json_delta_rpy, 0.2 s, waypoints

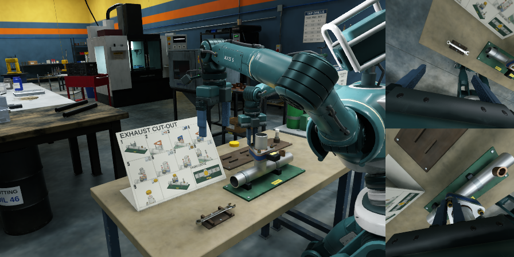R 428 -37 153, -1 0 -100, -69 -72 1, 14. L 352 370 335, 0 0 -100, 0 -100 0, 110. Base. Camera -58 1002 554, 59 -76 -28, -80 -60 -4

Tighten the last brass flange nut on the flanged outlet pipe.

{"right": {"position": {"x": -1.1, "y": -0.4, "z": 0.0}, "rotation": {"roll": -0.4, "pitch": -0.3, "yaw": -15.5}, "grip": 0.09}, "left": {"position": {"x": -0.1, "y": 0.2, "z": 0.3}}, "base": {"forward": 0.1, "left": 0.0, "turn_left": 0.0}}
